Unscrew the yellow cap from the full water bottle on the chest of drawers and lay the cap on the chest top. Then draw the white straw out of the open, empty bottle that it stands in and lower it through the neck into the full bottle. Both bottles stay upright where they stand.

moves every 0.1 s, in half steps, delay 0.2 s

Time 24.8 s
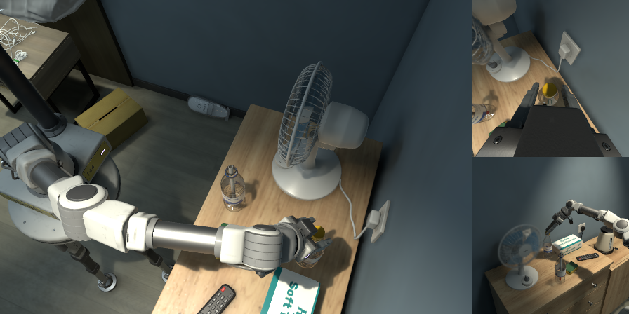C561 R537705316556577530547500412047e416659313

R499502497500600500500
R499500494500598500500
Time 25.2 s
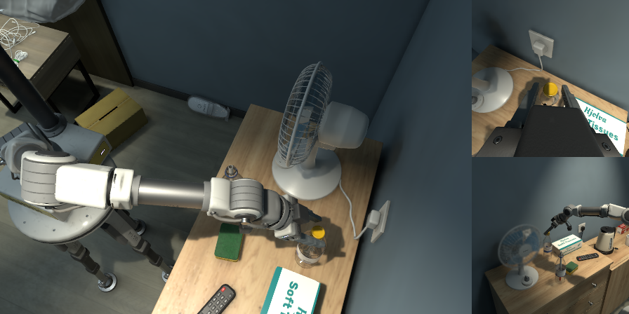C561 R537705316563577491486500401047e414639332

R499496497498588499500
R500498500498572499500
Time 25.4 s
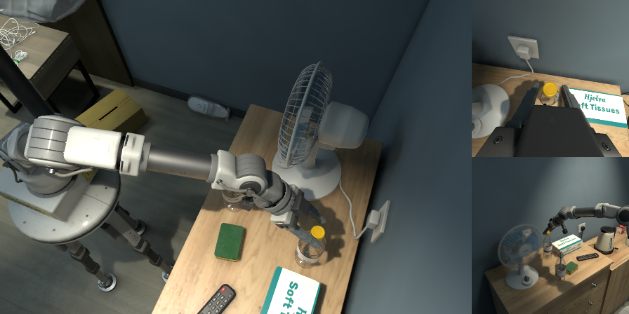C561 R537705315557577471454500411047e419637343

R499500502498542499500
hold
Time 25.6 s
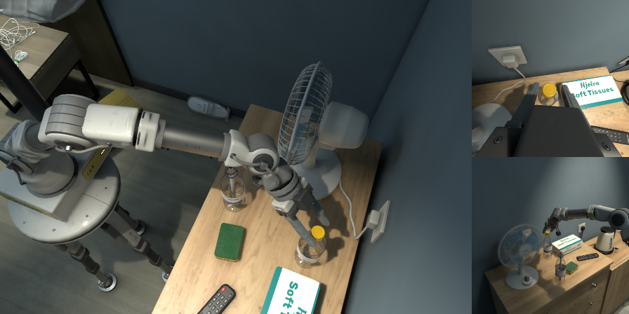C561 R537705315547577456431500427047e425640351

R498502499
hold
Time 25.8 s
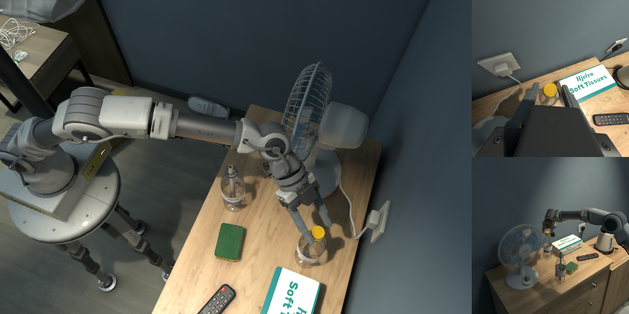C561 R537705315541576450423500436047e426642353

hold
hold
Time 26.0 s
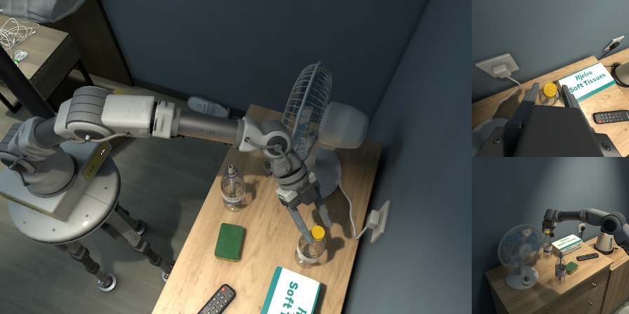C561 R536705315541576450423500437047e426642353

R500500500500500500460
R500500500500500500460
R500500500500500500460
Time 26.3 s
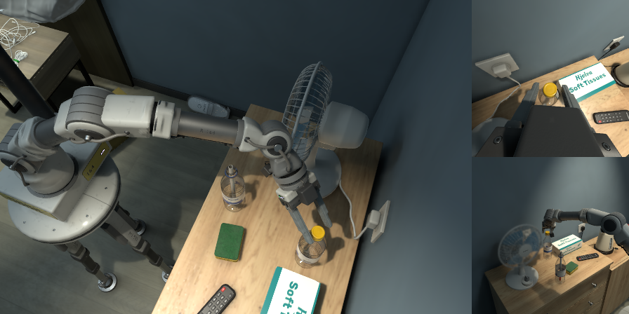C561 R536705315541576450423500437046e426642353

R500500500500500500469
R500504500
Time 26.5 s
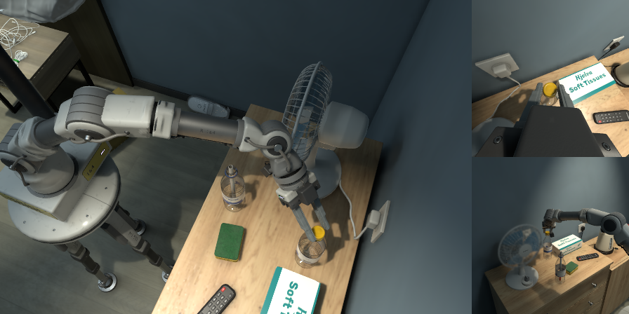C561 R536705315541576450423500437031e426642353

R500516500502500504500
R500528500504496505500
R500532500504478505500
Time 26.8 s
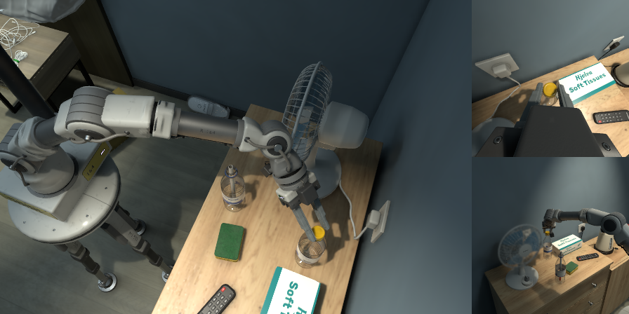C561 R536705315541576450423500437031e427642353

R500534500504458505500
R502534501504434505500
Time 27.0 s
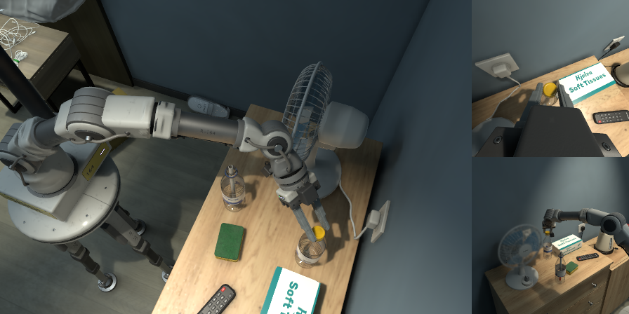C561 R537705315542577451424500435031e426641352

R501536503505420508500
R501534503503412507500
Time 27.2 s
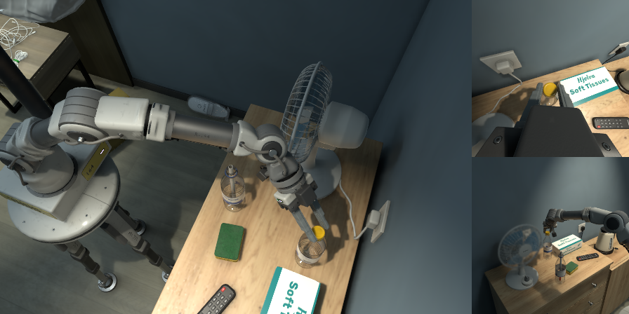C561 R537705315549576459435500424031e421638347

R501534506503410507500e463548365
R501532506503410507500
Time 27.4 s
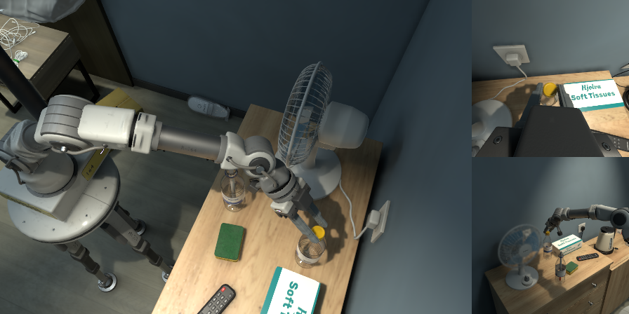C561 R537705315559577474459500409031e416637337

R500530504503408507500
R500528504502408504500
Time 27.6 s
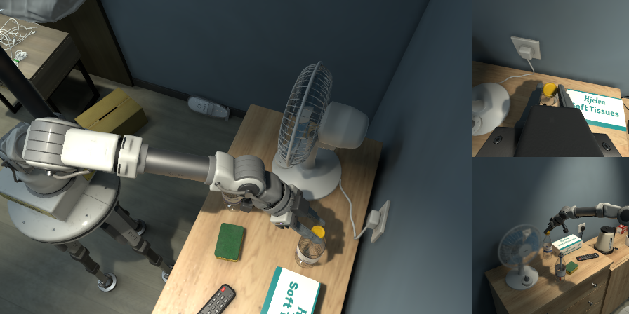C561 R537705316563577487480500402031e414639331

R500526504502412504500
R500522504501422503500
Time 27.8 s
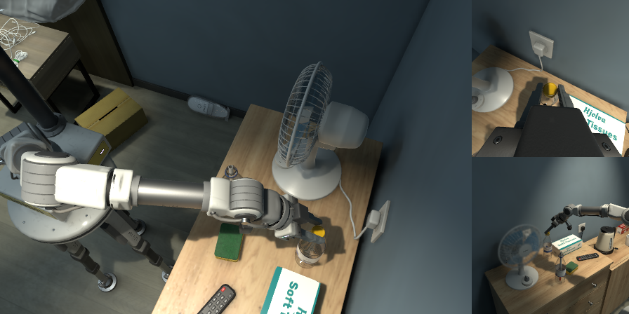C561 R537705316563577511517500402031e413653315

R499518502499440502500
R499512502500466500500
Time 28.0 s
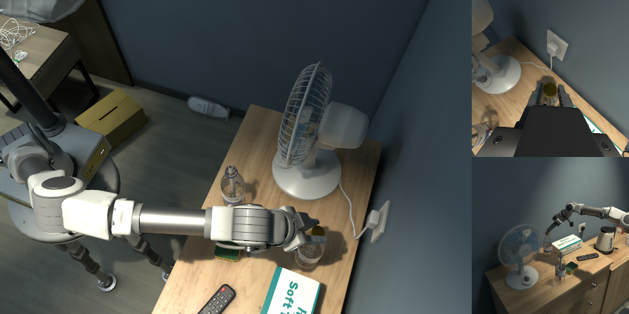C561 R537704316557577529544500410031e418663313

R500506500500486500500
hold
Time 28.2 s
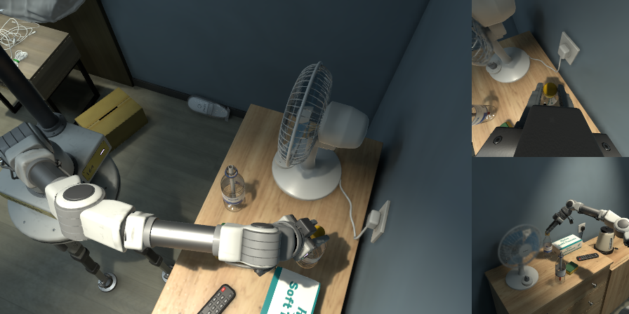C561 R537704316552577539560500420031e423668316

hold
hold
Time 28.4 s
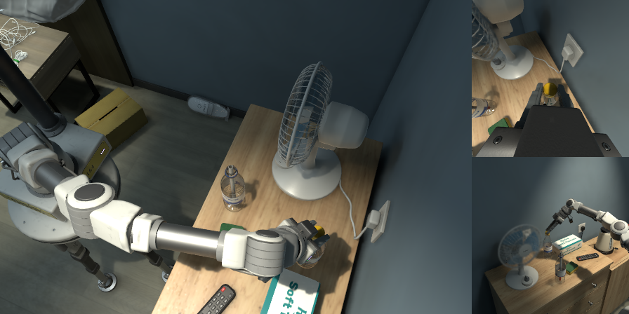C561 R537704316551576540562500422031e424669316

R500506500500500500516
hold
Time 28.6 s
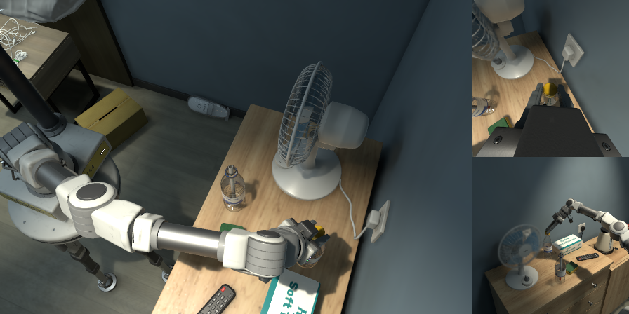C561 R537704316550576540562500422031e424669316

hold
hold
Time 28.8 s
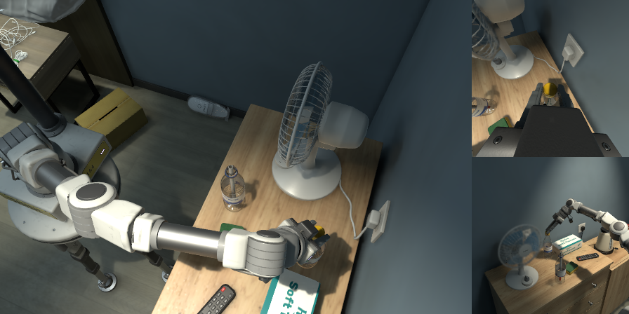C561 R537705317550577540562500422043e424669316

hold
R501498498499514502500
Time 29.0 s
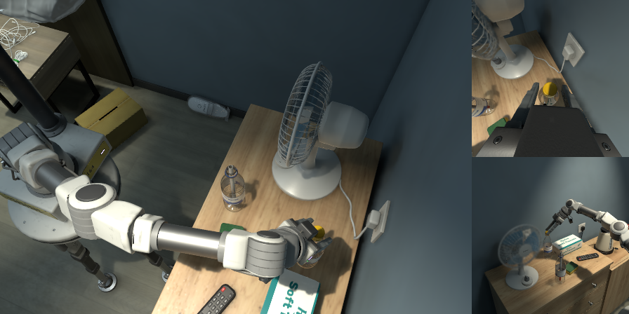C561 R537705317550576540562500422047e424669316

R501496498500536500500
R501494498500560500500
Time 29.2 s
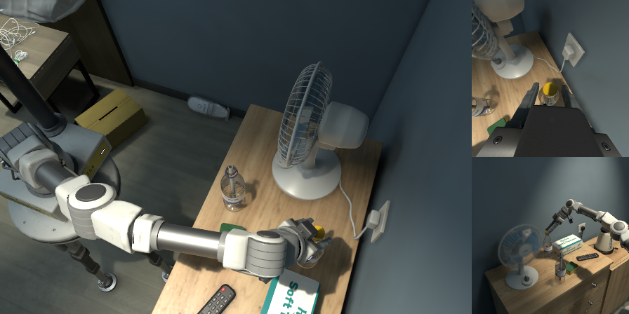C561 R537705316551577539560500420047e423668315

R501498498500582500500
R501502498500596500500e464382562
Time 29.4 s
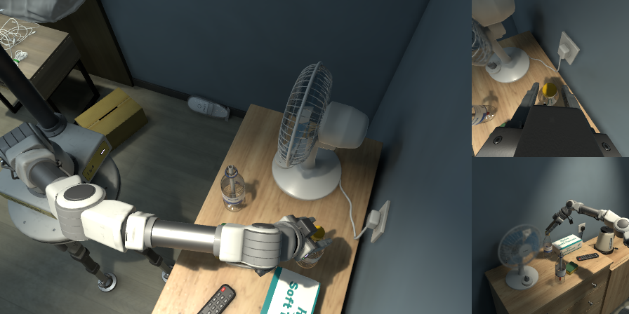C561 R537705316557577529544500410047e416660313

R499502497500600500500
R499502494500598500500
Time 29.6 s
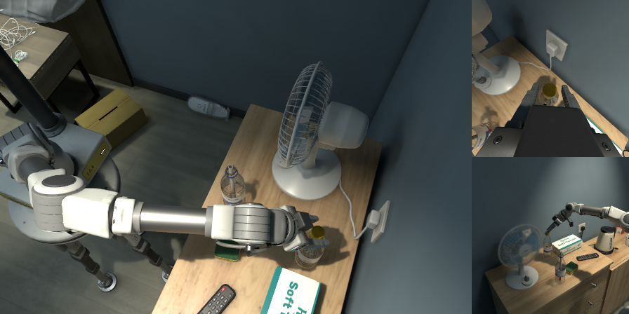C561 R537705316563577509514500401047e412648318

R500498496500598500500
R498496496500598500500e555486625
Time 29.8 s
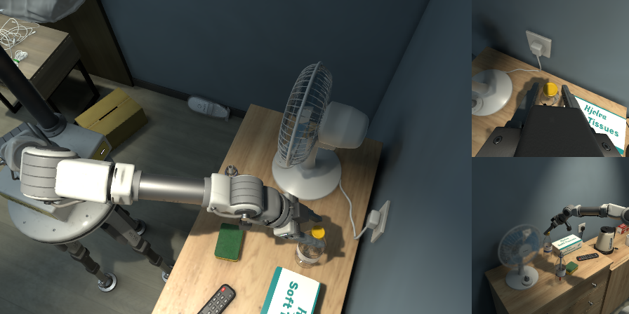C561 R537705315562577488481500402047e414639330

R499494497498590499500
R498498499498578499500
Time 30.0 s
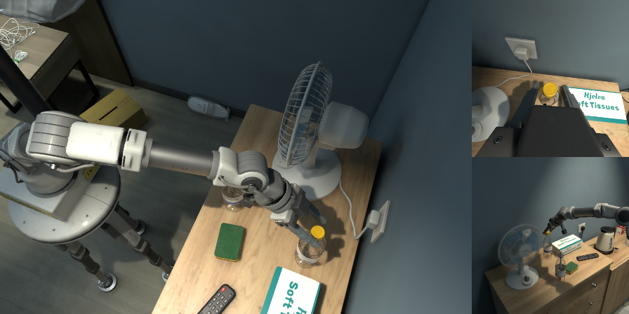C561 R537705315555577469451500413047e418637343

R499500502498550499500
R499502502500524500500
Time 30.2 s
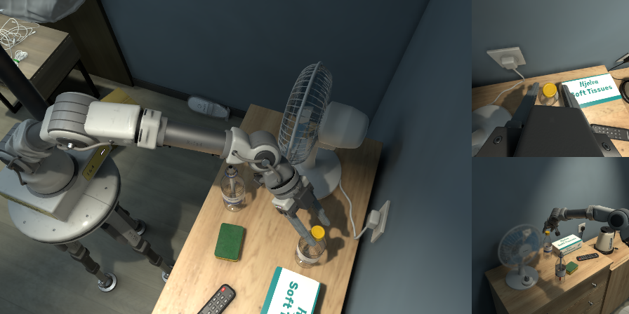C561 R537704315545577454429500429047e424640351

hold
R500502500
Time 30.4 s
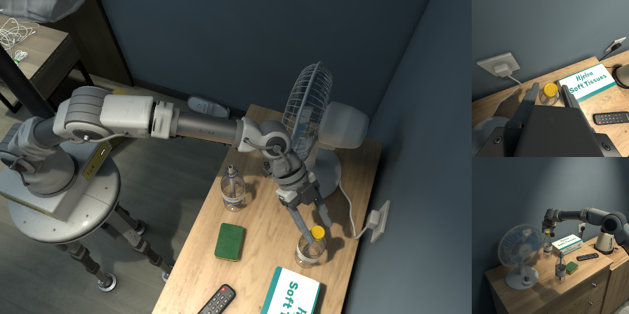C561 R536704315541576450422500437047e426642353

hold
R500500500500500500460
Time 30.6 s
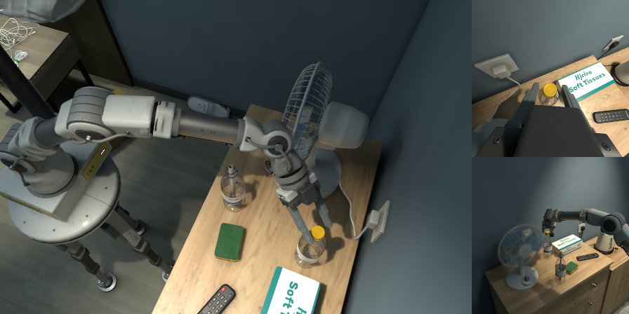C561 R537705315540577450422500437047e427642353

R500500500500500500460
R500500500500500500460
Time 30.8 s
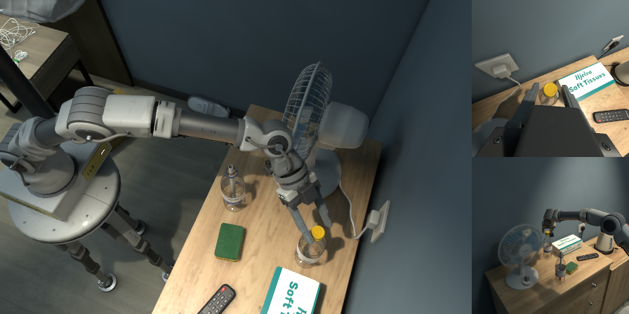C561 R536704315540577450422500437044e427642353

R500500500500498500490
R500506500500500500490
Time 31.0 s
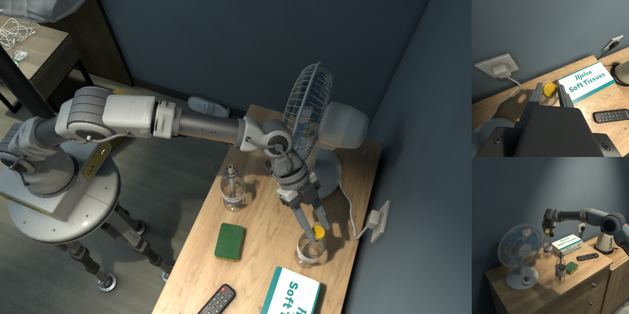C561 R536704315540577450422500437031e427642353

R500520500502500504490
R500530500504492505500
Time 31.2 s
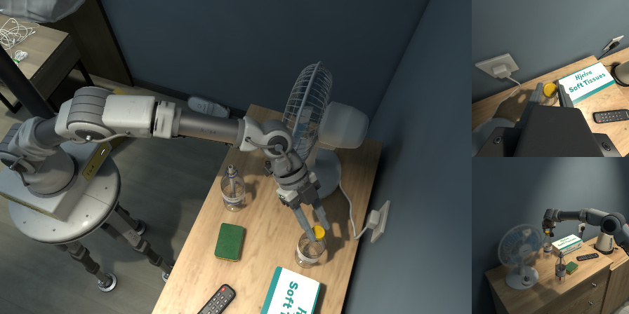C561 R537704315541576450422500437031e427642353

R500532500504474505500
R500534500504452505500
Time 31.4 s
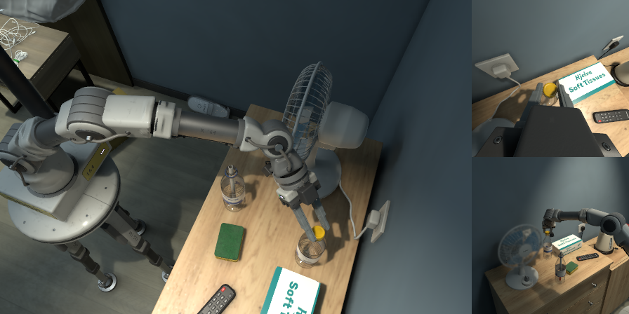C561 R537704315541577451423500436031e427642353

R501534503503430507500
R501536503503418507500
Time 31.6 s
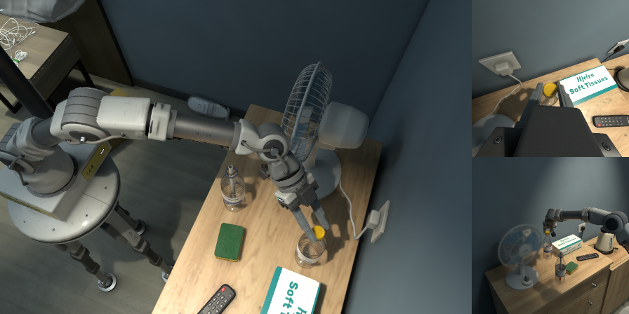C561 R537704315548577457433500426031e423639350

R500534504503410507500
R500534504503408507500e464554360
